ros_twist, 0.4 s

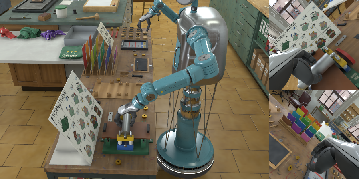R 345 -420 210, 0 0 -100, 100 0 0, 27, tips 14 26 124, 21 68 125, 4 68 125. L 421 600 100, 0 1 -100, -100 0 0, 34, tips 15 -22 124, 23 -71 126, 6 -71 125. Base. Camera 340 1636 949, 3 -85 -53, -100 -4 0

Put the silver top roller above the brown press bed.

right_twist: {linear: {x: 0.000, y: 0.000, z: 0.000}, angular: {x: 0.00, y: 0.00, z: 0.00}}
right_gripper: {position: 0.027}
right_thumb: {thumb_x: 0.000, thumb_y: 0.000, thumb_z: 0.000}
right_index: {index_x: 0.000, index_y: 0.000, index_z: 0.000}
right_middle: {middle_x: 0.000, middle_y: 0.000, middle_z: 0.000}
left_twist: {linear: {x: 0.000, y: -0.001, z: -0.021}, angular: {x: 0.00, y: 0.00, z: 0.00}}
left_gripper: {position: 0.020}
left_thumb: {thumb_x: -0.006, thumb_y: 0.063, thumb_z: 0.021}
left_index: {index_x: 0.004, index_y: -0.035, index_z: 0.009}
left_middle: {middle_x: 0.001, middle_y: -0.033, middle_z: 0.011}
cmd_vel: {linear: {x: 0.000, y: 0.000}, angular: {z: 0.000}}
